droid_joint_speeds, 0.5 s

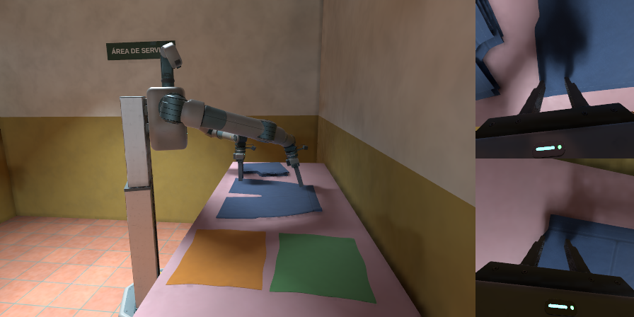R joints 75 0 -99 52 -114 69 -102, 779 4 846, 28 -10 -95, -33 -94 0, 51. L joints 53 47 -77 120 -119 89 -129, 471 224 841, 0 0 -100, -33 -94 0, 51. Torso joints 791. Base. Camera 54 -1541 1371, 21 95 -22, 97 -22 -2

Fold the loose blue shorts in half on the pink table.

[-0.02, -0.01, 0.00, -0.05, 0.00, -0.02, -0.02, 0.60, -0.02, -0.01, -0.01, -0.02, -0.02, -0.02, -0.01, 0.60, 0.000, 0.000, 0.000, 0.000]
